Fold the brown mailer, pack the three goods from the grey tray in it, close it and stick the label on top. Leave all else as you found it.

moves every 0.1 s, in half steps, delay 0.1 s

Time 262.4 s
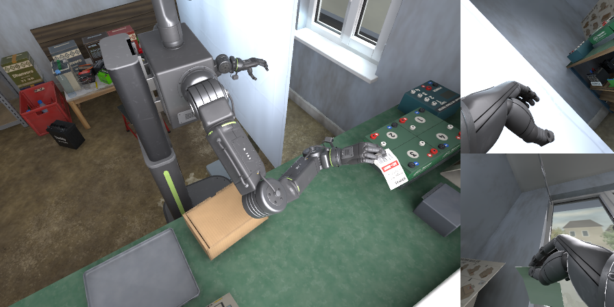C549 R602662387598517488512406468000t513532604i518540603m506543605r492536547l482535542e508655345 L520688543555582516421557477058t513496604i517425606m503425605r490425602l477423591e407684513

R497454499e500458500 L498456501e501456502
R496442499e499448498 L498444501e501450504
R496438501t502509497i498492496e501446497 L498440501e503450503
R498442501e502448499 L498442501e503452501
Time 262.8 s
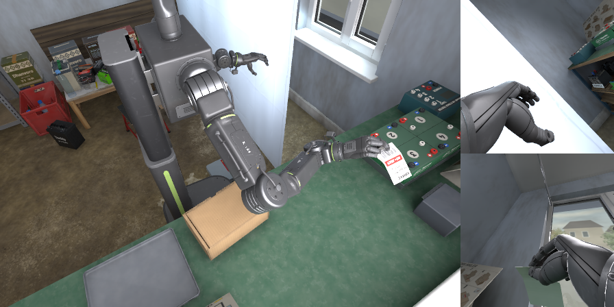C549 R602654386598517488512406468000t513532604i518540603m506543605r492536547l482535542e508648345 L520679544555582516421557477058t513496604i517425606m503425605r490425602l477423591e408678514

R498450501e501454502 L498452501e500452500
R498466501e500460506 L498466501e497454497
hold
hold
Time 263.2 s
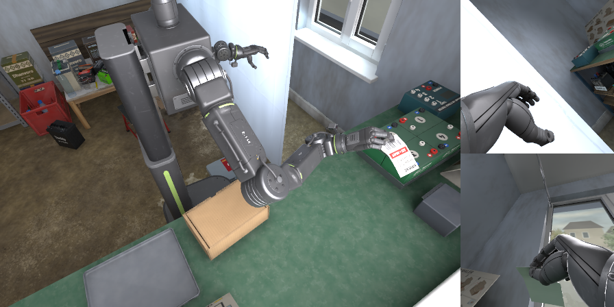C549 R602646387598517488512406468000t512532604i516540603m506543605r492536547l482535542e508639345 L520671544555582516421557477058t513496604i517425606m503425605r490425602l477423591e408669514

hold
hold
hold
R474502531500486500500e480514498
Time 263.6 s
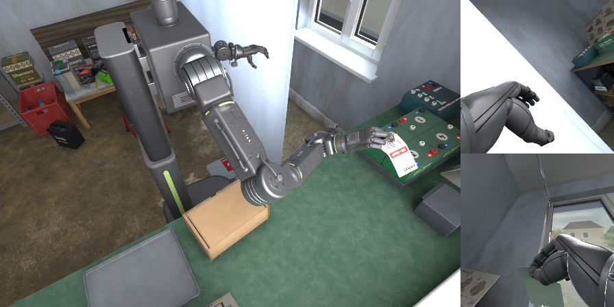C549 R602646387598517488512406468000t512532604i516540603m506542605r492536547l482535542e508638346 L520671544555582516421557477058t513496604i517425606m503425605r490425602l477423591e407667513

R451508563499470498500e458530498
R432512586499458498500e444540501
R430512591499456498500t504511496i500491495e443540505
R432512590501454497500t504513495i500490495m499496498e457526503
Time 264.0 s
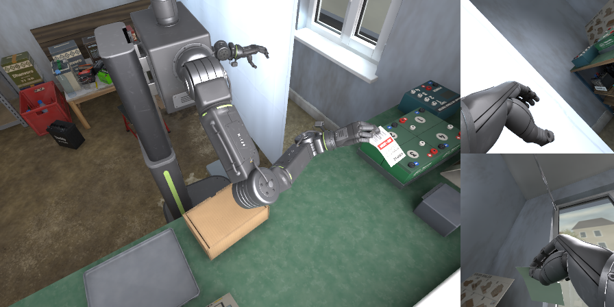C549 R593648398598517505518406471000t512532604i516540603m506542605r492536547l482535542e503643345 L520671544555582516421557477058t513496604i517425606m503425605r490425602l477423591e407667513

R433514590501454497500t504515494i500489494m499495497
R432514592499454498500i500490494m499495498
R432516592499454498500t503516494i497490495m499494498
R430516593499454498500i497490495
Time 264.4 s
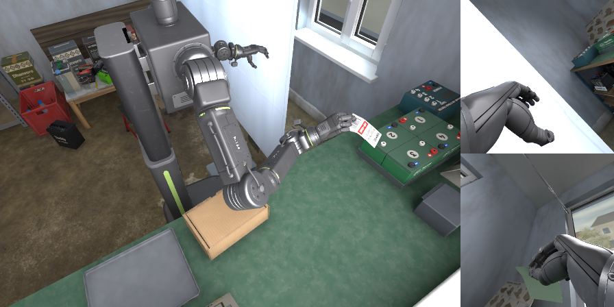C549 R581650415593516532524406476000t512532604i519539603m505543605r492536547l482535542e497646346 L520671544555582516421557477058t513496604i517425606m503425605r490425602l477423591e408667513

R430518593499454498500
R429518595499454498500e512506511
R429520595499452498500e521504514
R429522595500454500500e520508519
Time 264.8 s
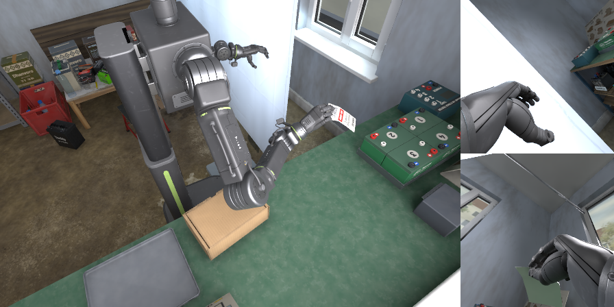C549 R569654433582515556529406484000t512532604i519539603m504542605r492536547l482535542e497648347 L520671544555582516421557477058t513496604i517425606m503425605r490425602l477423591e408667513

R428524593500454500500i497489494
R426524594500454500500
R426526594499456498500
R428526593499456498500
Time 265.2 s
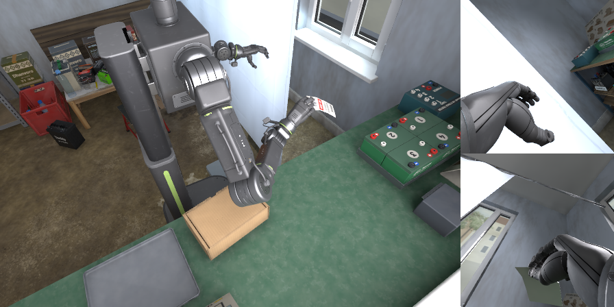C549 R556658451564515576532405492000t512532604i519539603m504542605r492536547l482535542e500650351 L520671544555582516421557477058t513496604i517425606m503425605r490425602l477423591e408667513

R428526593499456498500
R426526594499456498500
R426526594499456498500
R426526594498456501500
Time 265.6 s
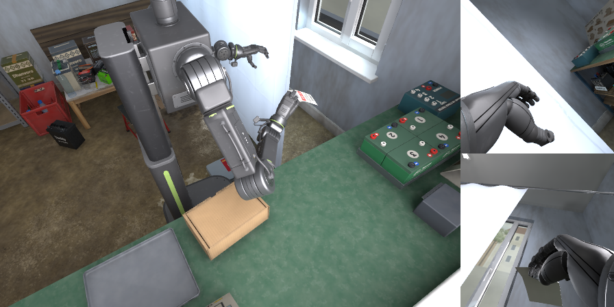C549 R542663468542514590531405500000t512532604i519539603m504542605r492536547l482535542e503655359 L520671544555582516421557477058t513496604i517425606m503425605r490425602l477423591e408667513

R433524588498458501500e542510560
R454516560497472499500e537502545
R475508529
R492502507500494500500
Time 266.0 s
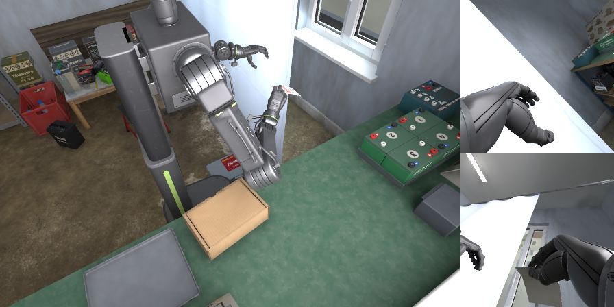C549 R531667483523514596530405507000t512532604i519539603m504542605r492536547l482535542e509657370 L520671544555582516421557477058t513496604i517425606m503425605r490425602l477423591e407667513

Rt503510497i498493497m501498499
hold
Ri498493496
Rm500498499
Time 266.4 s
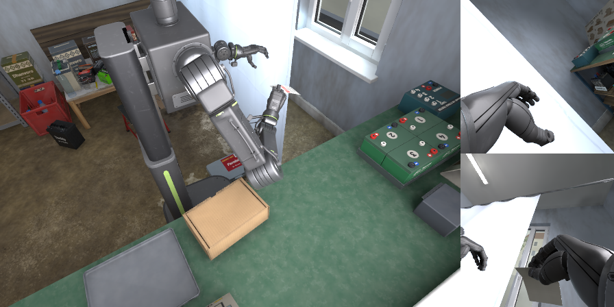C549 R531667483521514597530405508000t513531604i519539604m505542606r492536547l482535542e510657370 L520671544555582516421557477058t513496604i517425606m503425605r490425602l477423591e407667513

hold
hold
R499500496
hold
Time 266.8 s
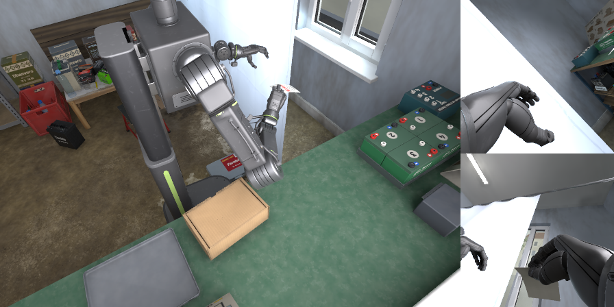C549 R531667483521514597530405508000t513531604i519538603m506543606r492536547l482535542e510657370 L520671544555582516421557477058t513496604i517425606m503425605r490425602l477423591e407667513

hold
hold
R497466499
R497432499
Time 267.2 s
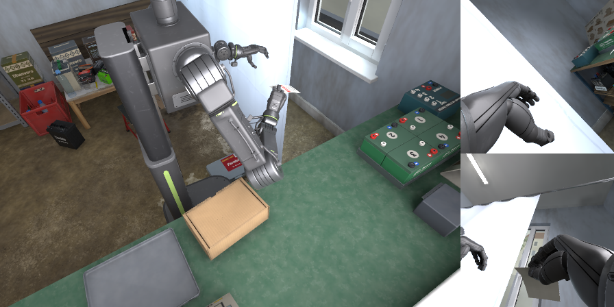C549 R531667483521515597530405508000t513531604i519538603m506543606r492536547l482535542e510657370 L520671544555582516421557477058t513496604i517425606m503425605r490425602l477423591e407667513

R497410499
R497410499
R497438499
R497470499
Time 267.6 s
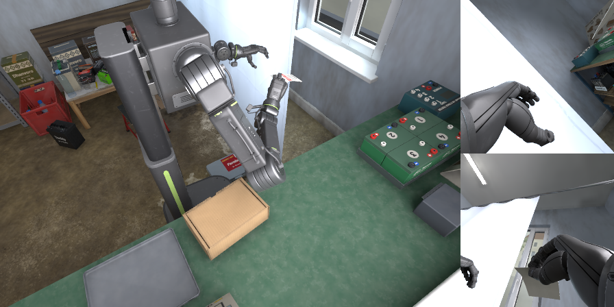C549 R531653483521515597530405508000t513531604i519538603m506543606r492536547l482535542e511654366 L520671544555582516421557477058t513496604i517425606m503425605r490425602l477423591e407667513

hold
hold
hold
hold
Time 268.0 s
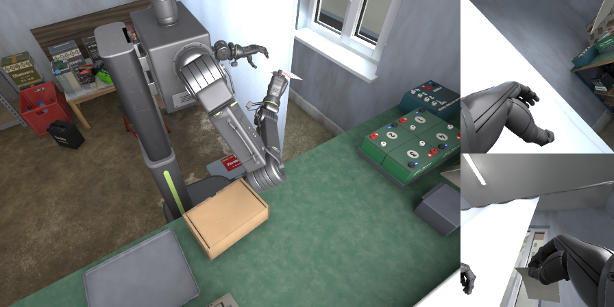C549 R531651483521515597530405508000t513531604i519538603m506543606r492536547l482535542e511654366 L520671544555582516421557477058t513496604i517425606m503425605r490425602l477423591e407667513

B499500496
B498501489
R497498499 B497501481
B495501473
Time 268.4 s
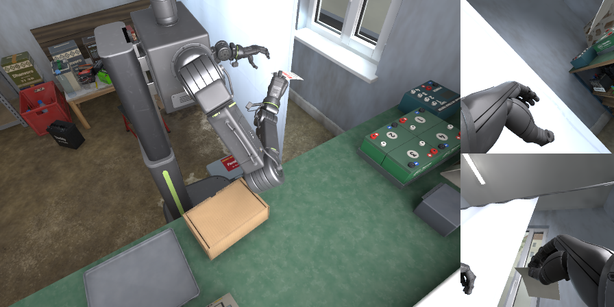C549 R531651480523514596530405507000t513531604i519538603m506543606r492536547l482535542e510654365 L521671542555582515421557479058t513496604i517425606m503425605r490425602l477423591e408667514

B494502466
B493502459
B492502452
Rt504511496 B490503445
